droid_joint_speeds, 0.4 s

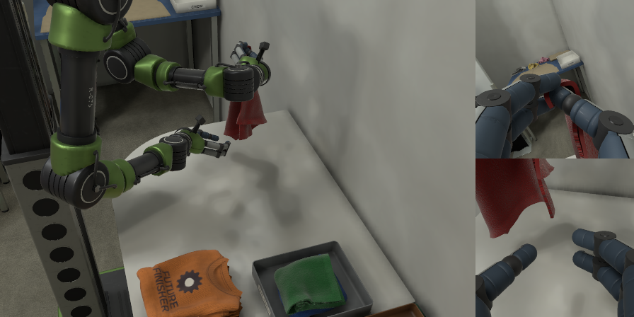R joints -42 -26 95 84 -20 17, 376 29 185, 83 30 -47, 34 -94 0, 33, tips 0 -25 146, 12 24 147, -12 24 147. L joints -47 11 91 -74 -97 149, 476 106 437, 10 99 -1, 89 -10 -45, 0, tips 0 2 145, 12 -3 146, -12 -5 146. Torso joints 838. Base. Camera 62 -1128 1152, 23 72 -65, 95 -30 0

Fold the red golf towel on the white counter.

[0.00, 0.07, -0.06, 0.02, 0.03, -0.02, 0.74, 0.000, 0.000, 0.000, 0.000, 0.000, 0.000, 0.000, 0.000, 0.000, 0.00, 0.00, 0.00, 0.00, 0.00, 0.00, 1.00, 0.000, 0.000, 0.000, 0.000, 0.000, 0.000, 0.000, 0.000, 0.000, 0.000, 0.000, 0.000, 0.000]
